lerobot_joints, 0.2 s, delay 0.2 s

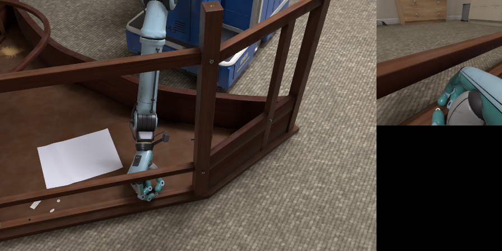R joints -17 103 31 20 -26 -23 63, 975 314 40, 6 55 -83, 100 -10 0, 3, tips 21 41 128, 22 71 130, 7 52 88, -12 47 79, -26 47 70. Camera 1666 823 1287, -60 -34 -72, -51 86 2
{"j1.pos": -17.4, "j2.pos": 102.6, "j3.pos": 31.0, "j4.pos": 19.8, "j5.pos": -26.0, "j6.pos": -23.3, "j7.pos": 63.1, "grip.pos": 2, "thumb_x.pos": 20.7, "thumb_y.pos": 40.9, "thumb_z.pos": 128.0, "index_x.pos": 21.6, "index_y.pos": 71.1, "index_z.pos": 129.6, "middle_x.pos": 7.4, "middle_y.pos": 51.9, "middle_z.pos": 88.4, "ring_x.pos": -11.6, "ring_y.pos": 47.4, "ring_z.pos": 78.9, "little_x.pos": -25.6, "little_y.pos": 46.5, "little_z.pos": 70.5}

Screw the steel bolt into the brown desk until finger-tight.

{"j1.pos": -16.6, "j2.pos": 103.1, "j3.pos": 29.2, "j4.pos": 21.3, "j5.pos": -31.9, "j6.pos": -24.2, "j7.pos": 66.4, "grip.pos": 2, "thumb_x.pos": 20.6, "thumb_y.pos": 41.0, "thumb_z.pos": 128.0, "index_x.pos": 21.7, "index_y.pos": 71.7, "index_z.pos": 130.0, "middle_x.pos": 7.5, "middle_y.pos": 52.0, "middle_z.pos": 88.3, "ring_x.pos": -11.6, "ring_y.pos": 48.0, "ring_z.pos": 78.4, "little_x.pos": -25.4, "little_y.pos": 46.5, "little_z.pos": 70.5}
